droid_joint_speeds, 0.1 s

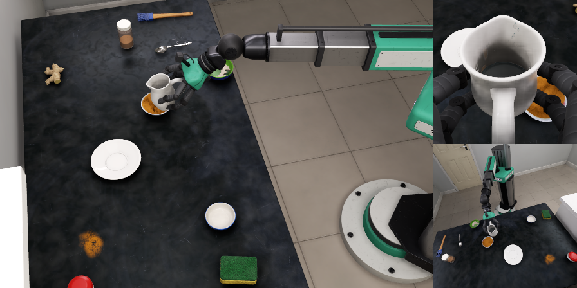R joints -32 115 115 16 -39 70, 793 515 155, 57 56 -60, 70 -72 0, 57, tips 19 -37 146, 18 36 146, -18 37 146, -18 -38 146. Torso joints 724. Camera 126 1333 1320, 30 -51 -80, -85 -53 1

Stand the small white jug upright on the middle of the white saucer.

[-0.23, 0.075, 0.075, -0.28, 0.23, 0.33, 0.67, 0.000, 0.000, 0.000, 0.000, 0.000, 0.000, 0.000, 0.000, 0.000, 0.000, 0.000, 0.000, 0.000]
